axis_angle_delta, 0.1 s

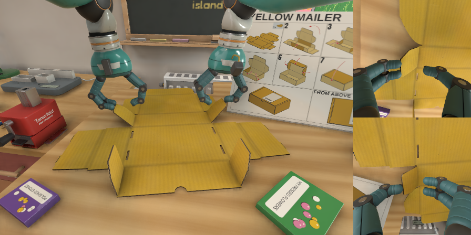R 620 -112 51, 0 8 -100, -8 99 8, 37, tips 0 -26 126, 12 28 131, -12 28 131. L 599 141 49, 2 -9 -100, 9 -99 9, 40, tips 0 29 129, 12 -27 129, -12 -28 129. Base. Head 0 32. Camera 194 0 268, 85 0 -53, 0 -100 0

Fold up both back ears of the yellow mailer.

right position: -0.2 2.2 0.1; rotation: 0.82 0.49 0.30 0.9; gripper: 3.1; thumb: 0.0 0.6 0.1; index: 0.0 0.0 0.0; middle: 0.0 0.0 0.0
left position: 0.1 -2.3 0.2; rotation: -0.90 0.22 -0.38 0.9; gripper: 3.3; index: 0.0 0.7 -0.1; middle: 0.0 0.7 -0.1
base: 0.0 0.0 0.0
